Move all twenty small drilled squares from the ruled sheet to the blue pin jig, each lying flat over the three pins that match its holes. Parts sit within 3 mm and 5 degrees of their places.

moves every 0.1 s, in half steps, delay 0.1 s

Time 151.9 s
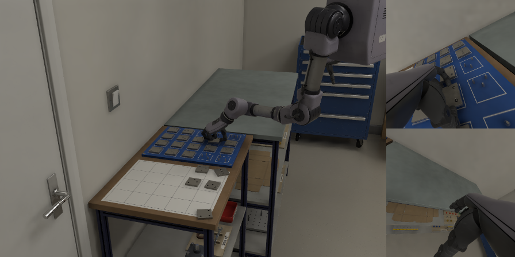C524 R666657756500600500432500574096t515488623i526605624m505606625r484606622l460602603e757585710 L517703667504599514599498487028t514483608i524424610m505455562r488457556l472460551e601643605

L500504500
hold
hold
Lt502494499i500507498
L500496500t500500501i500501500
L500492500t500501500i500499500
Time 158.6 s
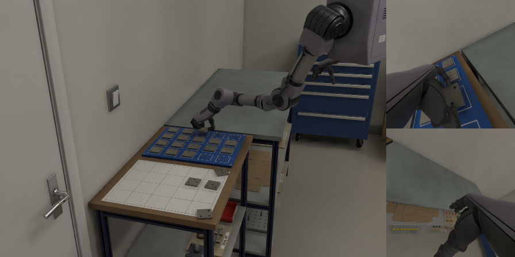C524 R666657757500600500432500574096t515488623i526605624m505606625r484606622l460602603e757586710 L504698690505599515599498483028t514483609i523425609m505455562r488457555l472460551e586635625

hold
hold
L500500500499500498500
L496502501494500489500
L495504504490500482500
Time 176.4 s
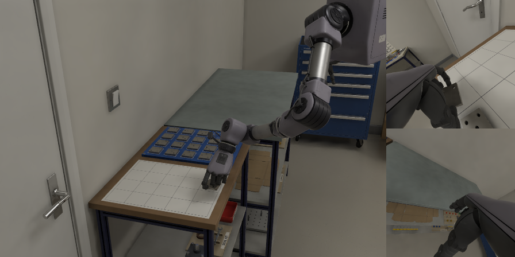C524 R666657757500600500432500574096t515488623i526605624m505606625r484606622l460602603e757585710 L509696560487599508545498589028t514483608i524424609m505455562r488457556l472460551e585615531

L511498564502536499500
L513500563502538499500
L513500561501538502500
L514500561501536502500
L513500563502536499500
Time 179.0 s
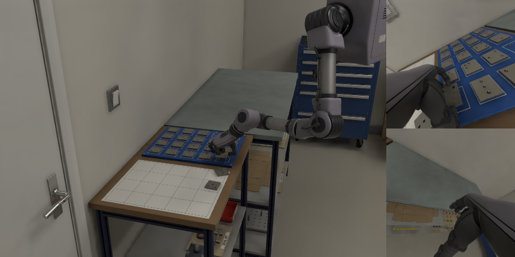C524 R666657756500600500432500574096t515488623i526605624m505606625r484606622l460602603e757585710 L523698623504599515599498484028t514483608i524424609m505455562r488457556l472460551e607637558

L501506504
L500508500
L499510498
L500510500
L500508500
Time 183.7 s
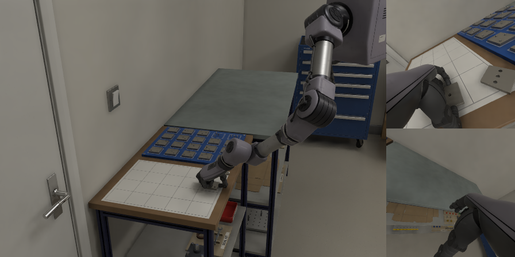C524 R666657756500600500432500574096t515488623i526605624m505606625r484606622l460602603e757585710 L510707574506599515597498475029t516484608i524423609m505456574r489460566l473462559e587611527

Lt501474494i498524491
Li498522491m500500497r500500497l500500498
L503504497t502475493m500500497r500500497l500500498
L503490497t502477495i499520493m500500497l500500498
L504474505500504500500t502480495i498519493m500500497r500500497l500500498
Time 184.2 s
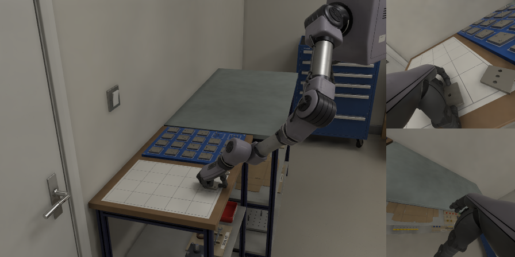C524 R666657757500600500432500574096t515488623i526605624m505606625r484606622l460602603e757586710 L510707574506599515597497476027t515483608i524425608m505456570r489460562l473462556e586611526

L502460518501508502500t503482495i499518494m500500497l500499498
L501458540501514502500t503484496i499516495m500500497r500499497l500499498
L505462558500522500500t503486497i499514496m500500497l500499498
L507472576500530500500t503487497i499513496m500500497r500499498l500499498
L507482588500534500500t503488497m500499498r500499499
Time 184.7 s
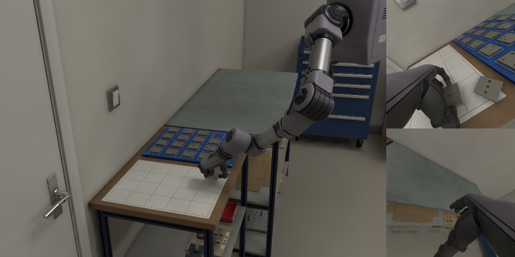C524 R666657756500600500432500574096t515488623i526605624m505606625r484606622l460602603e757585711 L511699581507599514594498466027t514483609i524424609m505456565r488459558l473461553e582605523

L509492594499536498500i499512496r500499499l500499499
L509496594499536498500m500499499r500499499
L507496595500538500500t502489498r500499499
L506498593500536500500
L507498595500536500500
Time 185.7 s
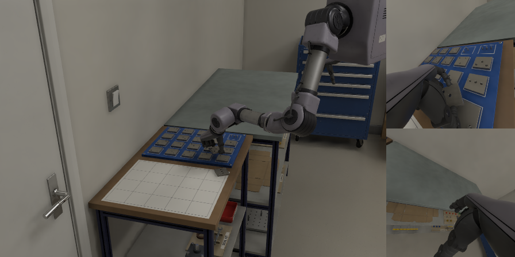C524 R666657756500600500432500574096t515488623i526605624m505606625r484606622l460602603e757586710 L516696632514599506552498414028t515484609i523425609m505455562r488457556l472460551e581632555

L509498594500536500500
L510498596500536500500
L507498595500536500500
L506498593500536500500
L507498595500536500500
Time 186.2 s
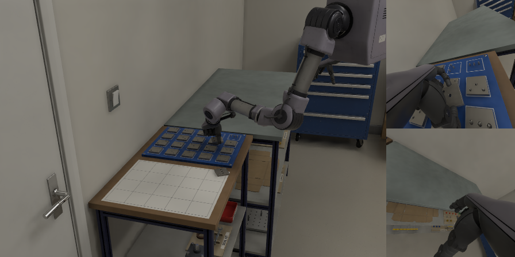C524 R666657757500600500432500574096t515488623i526605624m505606625r484606622l460602603e757586710 L519696657515599501520498402028t515484609i523425609m505455562r488457556l472460551e578639584

L510498590500534500500
L508500580500530500500t503488497i499511496
L507500570500526500500
L504504549500518500500
L502508529500510500500
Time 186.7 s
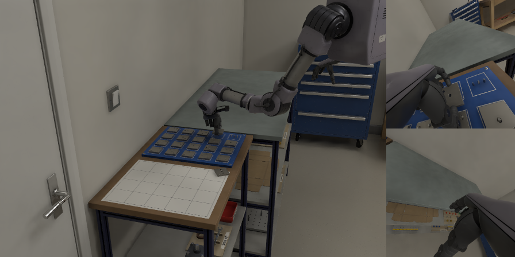C524 R666657757500600500432500574096t515488623i526605624m505606625r484606622l460602603e757586710 L522696680515599496489498401028t515483609i523425609m505455562r488457556l472460551e572635611

L500508513500506500500
L500504506
hold
hold
hold
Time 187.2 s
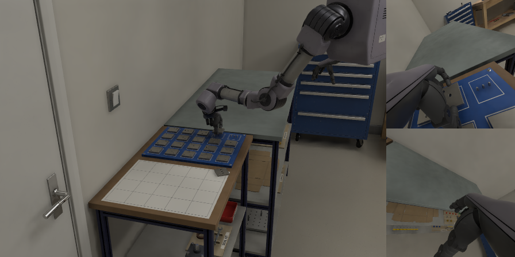C524 R666657757500600500432500574096t515488623i526605624m505606625r484606622l460602603e757585710 L522698684515599495483498401028t515483609i523425609m505455562r488457556l472460551e571632617

hold
L500504500498498501500
L501508502496498501500
L501510502
L498510501
L498508501
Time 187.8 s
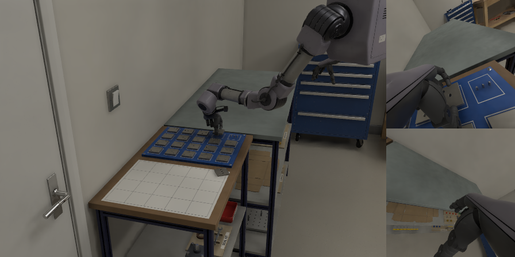C524 R666657757500600500432500574096t515488623i526605624m505606625r484606622l460602603e757585710 L522700685515599494484496401028t516483609i523425609m505455562r488457556l472460551e571632618

L500508500
L500510500500498500500
L500512500
L499510498
L499508498
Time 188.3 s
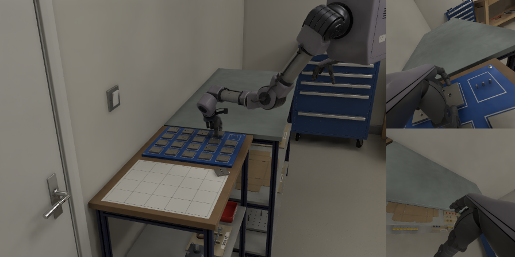C524 R666657757500600500432500574096t515488623i526605624m505606625r484606622l460602603e757585710 L522703685515599494485496401028t515483608i524424609m505455562r488457556l472460551e570632619

L499506498
hold
hold
L499498498t502490498i499510497
L499494498t501496499i500504499
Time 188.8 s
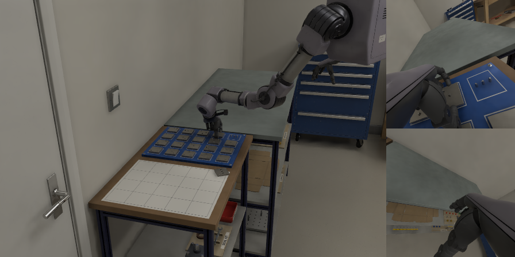C524 R666657757500600500432500574096t515488623i526605624m505606625r484606622l460602603e757585710 L522704685515599494485496401028t516483608i524424609m505455562r488457556l472460551e570631619

L499492498t500501500i500500501
L499488498500502500500i500499500
L499484498502502499500t500502500
L499476498504502499500t500503500i500499500m500500501r500500501l500500501
L499474492502504499500t500505505i500495506m500501505r500501505l500501504
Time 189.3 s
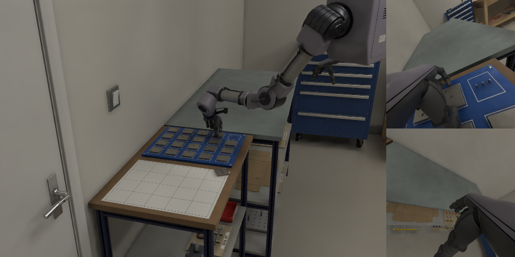C524 R666657757500600500432500574096t515488623i526605624m505606625r484606622l460602603e757585710 L522701684515599494484497401030t516484608i524423610m505455562r488457556l472460551e571632618

L500474483502508499500t500505506m500502507l500501504
L499484460502514499500m500502508r500501505l500501505
L499494437500522500500t500501502i500499501m500500506r500501505l500501504
L499498418499528498500m500500504r500501505l500501504
L499500410499532498500l500501502
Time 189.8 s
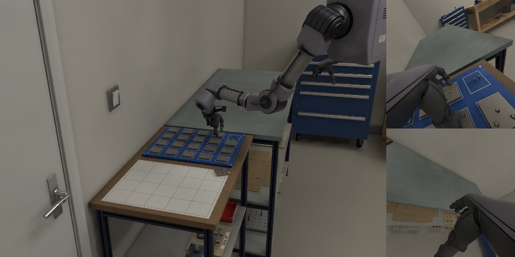C524 R666657757500600500432500574096t515488623i526605624m505606625r484606622l460602603e757585711 L522696676514599494473498404037t515490614i524418616m505457572r489459562l473461557e570634610

L498500401500534500500m500500501r500501502l500501501
L500500401499534498500
L500500401499534498500m500500501
L499500399499534498500
L498502401499534498500
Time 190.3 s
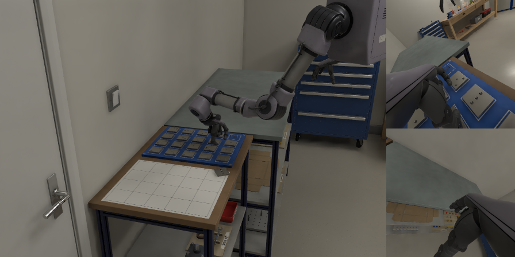C524 R666657757500600500432500574096t515488623i526605624m505606625r484606622l460602603e757585711 L521696650511599490445498417037t515489615i524418616m505457574r489460566l473462559e565634593

L500502401499534498500
L500500401500534500500
L500500401498534501500
L498500401497534499500
L499500405499532498500
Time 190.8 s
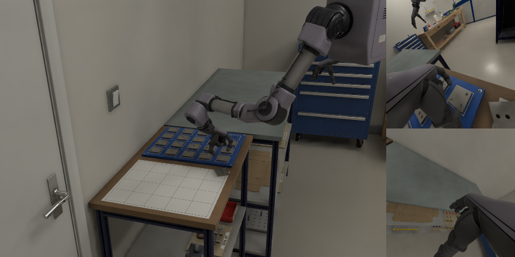C524 R666657756500600500432500574096t515488623i526605624m505606625r484606622l460602603e757585711 L521696622507599487421497438037t515489615i524418616m505457574r489460566l473462559e562631576

L499504411500530500500
L500508426500524500500
L500518451499518498500
L500526468497512499500
L501520485
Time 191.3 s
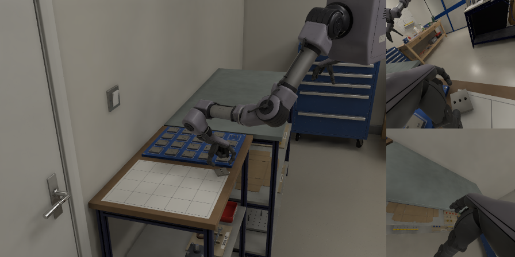C524 R666657756500600500432500574096t515488623i526605624m505606625r484606622l460602603e757585711 L520698601504599486408498460037t515489615i524418616m505457574r489460566l473462559e561627566

L500508494
hold
hold
hold
L501514502500502500500
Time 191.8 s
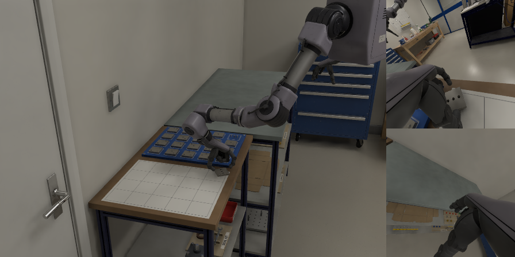C524 R666657757500600500432500574096t515488623i526605624m505606625r484606622l460602603e757585710 L520701599504599484408498462037t515489615i524418616m505457574r489460566l473462559e562628567

L501526502
L501526504
L500518500t500498498i500502498
L500516500t500495494i500505494
L500518500
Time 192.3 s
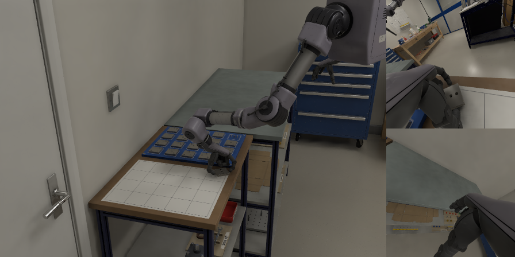C524 R666657756500600500432500574096t515488623i526605624m505606625r484606622l460602603e757585710 L520706599504599484407498463035t516488613i524419614m505457574r489460566l473462559e562629571

L502520499t500495497i500505497
L502518499t500495499i500500501
Lt500492499i499510498m500500499r500500499l500500499
L504516501t501483497i499518495m500500497r500500497l500500498
Lt501478495i498523492l500500497
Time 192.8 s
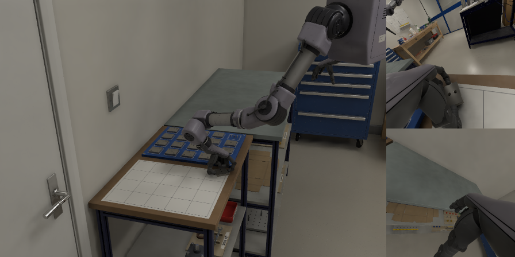C524 R666657756500600500432500574096t515488623i526605624m505606625r484606622l460602603e757585710 L520707599504599484407498463028t516483607i524423608m505457574r489460566l473462559e562629573

L506512500t501480496i498521494m500500497r500500497
L506502500t501479496m500500497r500500497l500500498
L507490502t501480496m500500497r500500497l500500498
L505474509500498500500t502480495i499519494m500500497r500500497l500500498
L504460518500494500500t503482495i499517493m500500497r500499497l500499498
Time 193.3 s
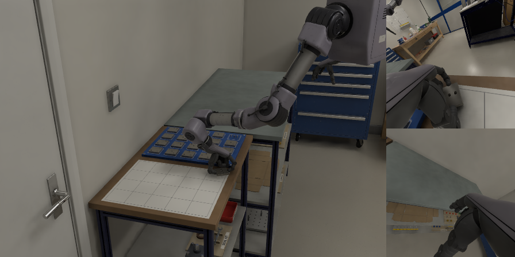C524 R666657757500600500432500574096t515488623i526605624m505606625r484606622l460602603e757586711 L521706600504599484407498463027t514482609i524424609m505457569r489460561l473462555e562630572

L508458535502486499500t504484496i499516494m500500497l500499498
L513462557502478499500t504485496i499515495m500500497r500499498l500499498
L518474576500472500500t503486496i499514495m500500497r500499498l500499498
L520482590500468500500t502487496i499512496m500499498
L524492593502466499500t502488496i499511496r500499499l500499499
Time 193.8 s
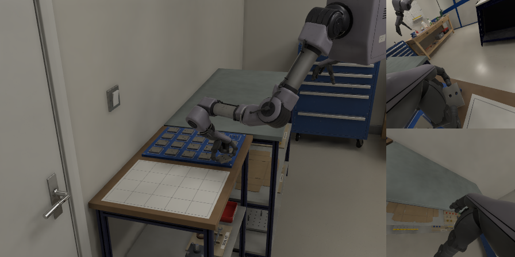C524 R666657756500600500432500574096t515488623i526605624m505606625r484606622l460602603e757585711 L524697614506599485416497446027t515483609i524425609m505457564r488459557l473461552e564630569

L522498590502466499500t502489497m500499499r500499499l500499499
L521500592500466500500i499510497m500499499r500499499
L522498594500466500500t502490497
L520498590502466499500
L523500592502466499500i499509497
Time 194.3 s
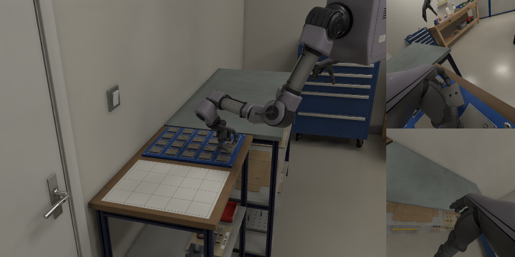C524 R666657757500600500432500574096t515488623i526605624m505606625r484606622l460602603e757586710 L530696639511599488437498422028t515483609i523425609m505455562r488457556l472460551e570635580

L524500593500466500500
L523498592501466502500
L521498592501466502500
L522500588501466502500
L519500580501470502500
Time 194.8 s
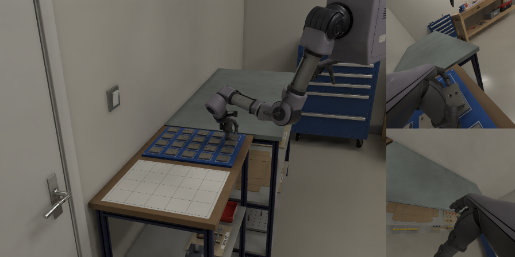C524 R666657756500600500432500574096t515488623i526605624m505606625r484606622l460602603e757586710 L537696664514599492465498406028t515483609i524425609m505455562r488457556l472460551e580640595

L517502568500476500500
L512506547500484500500t503489497i499510497
L508508529501490502500
L503506516501494502500
L500504506
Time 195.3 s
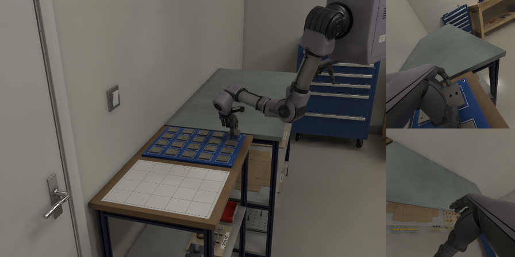C524 R666657756500600500432500574096t515488623i526605624m505606625r484606622l460602603e757586710 L541698678515599495482498402028t516483609i523425609m505455562r488457556l472460551e588641607

hold
hold
hold
L500500500494500502500
L501502502485502505500
L502504506483502506500
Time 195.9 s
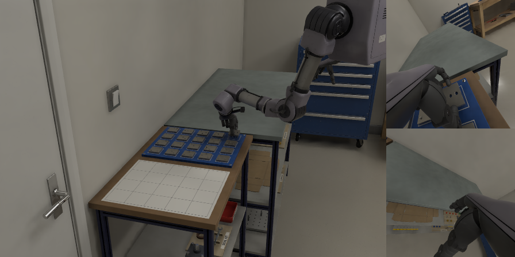C524 R666657756500600500432500574096t515488623i526605624m505606625r484606622l460602603e757585710 L540698678514599493483496402028t516483609i523425609m505455562r488457556l472460551e588641608

L501504504
L500504500
L499508498
L500510500
L500508500
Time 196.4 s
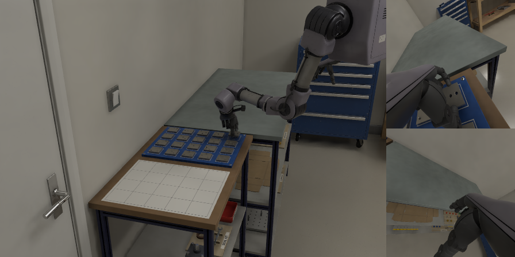C524 R666657756500600500432500574096t515488623i526605624m505606625r484606622l460602603e757585710 L541700679512598486482488402028t516483609i523425609m505455562r488457556l472460551e589640612

L500508500
L500510500
L500510500
L500508500
L499506498
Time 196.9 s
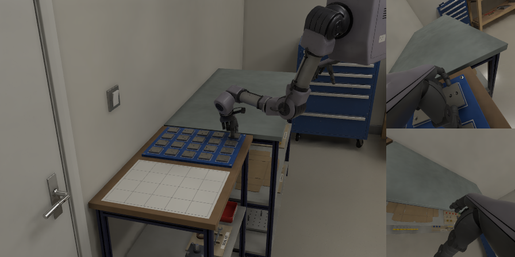C524 R666657757500600500432500574096t515488623i526605624m505606625r484606622l460602603e757585710 L541703679512598486482488402028t516483609i524425609m505455562r488457556l472460551e589640612

hold
hold
Lt501494499i500505499
L500496500t500500501i500501500
L500492500502500499500t500501500i500499500
L499488498508500497500
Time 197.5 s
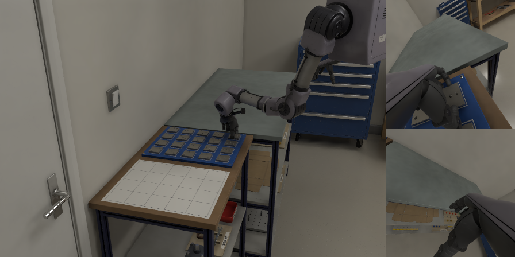C524 R666657757500600500432500574096t515488623i526605624m505606625r484606622l460602603e757585710 L541703679512598486482488402029t516483610i524424610m505455562r488457556l472460551e589640612

L499482498511498496500t500502500i500499500
L499476496515498495500t500504502i500497503m500501503r500501503l500501502
L499476490511498496500t499506505i500494507m500502507r500501505l500501504
L499470479t499502501i500498502m500501508r500501505l500501505
L500440477t500503504i500497504m500501507r500501506l500501505
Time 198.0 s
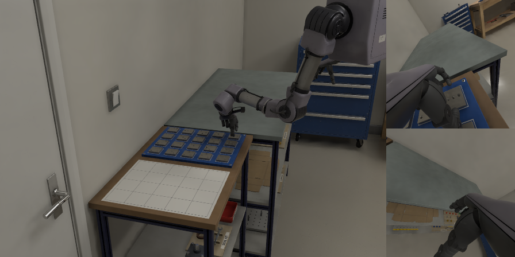C524 R666657756500600500432500574096t515488623i526605624m505606625r484606622l460602603e757585711 L541697677515599495483498401035t515488612i524419615m505457567r488458559l473461553e588641607

L499406479t500505508i500495507m500500505r500501505l500501504
L497392480t500508512i501492511r500501504l500501503
L499394479t500508508i501491507l500501502
L500440481t500509504i501490504
L499486485t500511501i501490501r500500501
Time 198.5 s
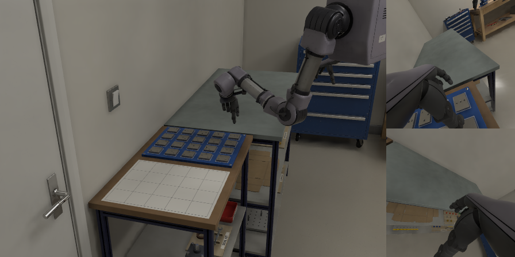C524 R666657756500600500432500574096t515488623i526605624m505606625r484606622l460602603e757585711 L540673672514599496484498401050t515498624i525408625m505457574r489460565l473463559e587641600

L501506489t500510500i501491500
Lt500509498i501493499m500500501
hold
hold
hold
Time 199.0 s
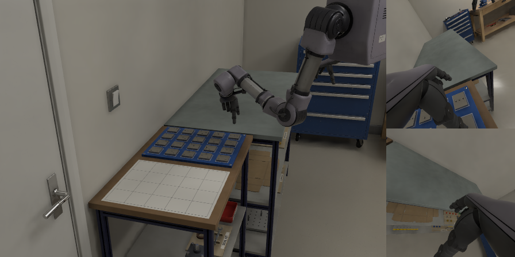C524 R666657757500600500432500574096t515488623i526605624m505606625r484606622l460602603e757585710 L540673670515599495483498401070t515511623i526396625m505457574r489460566l473463559e586641597

hold
hold
hold
hold
hold
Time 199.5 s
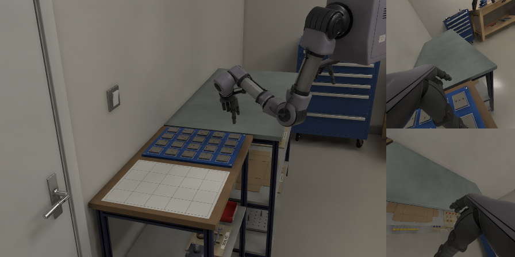C524 R666657756500600500432500574096t515488623i526605624m505606625r484606622l460602603e757585710 L540673670515599495483498401071t515512623i526395625m505457575r489460566l473463559e586641597

hold
hold
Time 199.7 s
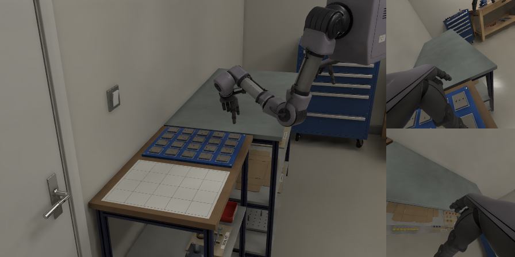C524 R666657756500600500432500574096t515488623i526605624m505606625r484606622l460602603e757585710 L540673670515599495483498401071t515512623i526395625m505457575r489460566l473463559e586641597

hold
hold
hold
hold
hold
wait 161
done
